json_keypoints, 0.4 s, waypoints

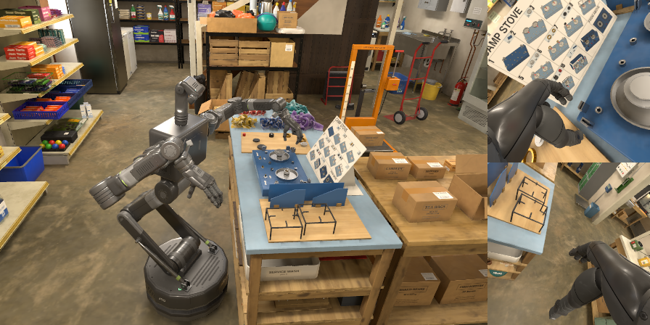R 391 -401 243, 0 0 -100, 99 17 0, 96, tips 15 -12 123, 21 106 124, 4 106 125, -13 107 122, -28 104 102. L 450 491 114, 0 0 -100, -100 4 0, 59, tips 15 -10 124, 24 -84 125, 6 -84 125, -10 -40 67, -21 -39 59. Base. Camera 919 -1264 962, -35 80 -49, 91 42 3
{"right": {"points": [390.3, -401.2, 362.8, 333.4, -410.7, 242.7, 447.7, -391.2, 243.0], "thumb": [15.0, -12.0, 123.1], "index": [21.1, 105.6, 124.2], "middle": [4.0, 106.3, 125.3], "ring": [-12.5, 106.7, 121.6], "little": [-28.1, 104.4, 102.2]}, "left": {"points": [449.9, 491.3, 234.4, 410.1, 492.3, 114.5, 489.0, 489.4, 114.3], "thumb": [15.3, -9.7, 124.4], "index": [23.8, -83.5, 125.3], "middle": [6.3, -83.9, 125.3], "ring": [-9.6, -40.3, 66.6], "little": [-21.0, -38.9, 59.5]}, "base": [0.0, 0.0, 0.000]}

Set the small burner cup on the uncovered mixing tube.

{"right": {"points": [390.5, -401.0, 362.8, 333.6, -410.6, 242.6, 448.0, -391.1, 242.9]}, "left": {"points": [479.8, 645.0, 203.2, 441.3, 635.5, 83.2, 518.2, 654.6, 83.2], "thumb": [15.5, -9.2, 124.4], "index": [23.8, -83.6, 125.3], "middle": [6.3, -83.6, 125.2], "ring": [-9.6, -40.4, 65.6], "little": [-21.6, -38.8, 59.5]}, "base": [0.0, -0.1, 0.000]}
